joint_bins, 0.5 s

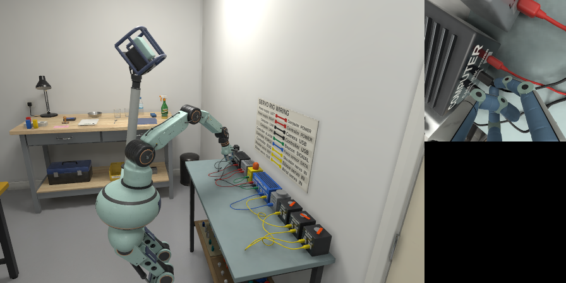R joints -33 52 67 -24 38 -131, 602 348 40, 35 1 -94, -94 0 -35, 14, tips 0 28 100, 8 2 144, -8 2 144. Torso joints 266. Base. Camera -6 -1339 795, 25 92 -32, 97 -25 3

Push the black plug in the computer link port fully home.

128 128 127 129 129 127 25 128 128 128 128 128 128 128 128 128 128 128 128 128
